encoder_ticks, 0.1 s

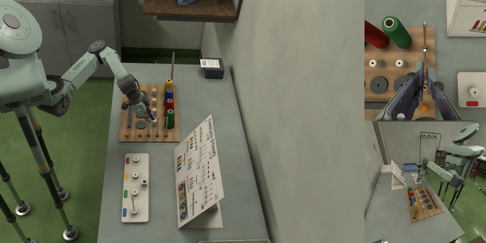R joints -43 97 70 131 94 91 112, 631 -168 940, 38 -14 -91, -35 -94 0, 5. Torso joints 615. Base. Camera 230 -1210 2187, 33 58 -74, 91 -41 8
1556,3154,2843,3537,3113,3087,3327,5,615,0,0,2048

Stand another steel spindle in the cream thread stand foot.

1591,3182,2819,3525,3083,3101,3297,0,615,0,0,2048
